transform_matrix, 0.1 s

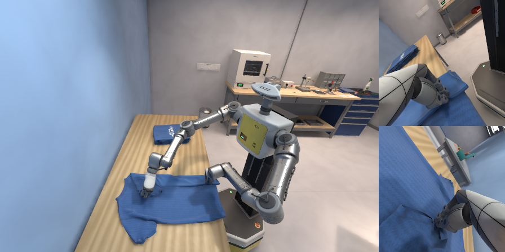R 832 -55 33, 32 -13 -94, 37 93 0, 0, tips 18 46 135, 26 51 135, 7 57 137, -11 52 131. L 397 7 28, 0 0 -100, 37 93 0, 0, tips 17 -42 135, 26 -53 135, 9 -53 136, -11 -51 132. Base. Camera 957 674 963, -41 -76 -50, -90 43 7
right matrix: -0.873 0.372 0.315 0.832 0.351 0.928 -0.126 -0.055 -0.340 0.001 -0.941 0.033; gripper: 0.000; thumb: 0.018 0.046 0.135; index: 0.026 0.051 0.135; middle: 0.007 0.057 0.137; ring: -0.011 0.052 0.131
left matrix: -0.927 0.374 0.000 0.397 0.374 0.927 0.005 0.007 0.002 0.004 -1.000 0.028; gripper: 0.000; thumb: 0.017 -0.042 0.135; index: 0.026 -0.053 0.135; middle: 0.009 -0.053 0.136; ring: -0.011 -0.051 0.132
base: 0.000 0.000 0.000

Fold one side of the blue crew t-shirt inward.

right matrix: -0.873 0.372 0.315 0.833 0.351 0.928 -0.125 -0.059 -0.339 0.001 -0.941 0.029; thumb: 0.022 0.080 0.118; index: 0.019 0.034 0.127; middle: 0.006 0.044 0.130
left matrix: -0.927 0.375 0.001 0.402 0.375 0.927 0.004 0.004 0.000 0.004 -1.000 0.026; thumb: 0.022 -0.078 0.118; index: 0.020 -0.035 0.127; middle: 0.006 -0.041 0.130
base: 0.000 0.000 0.001
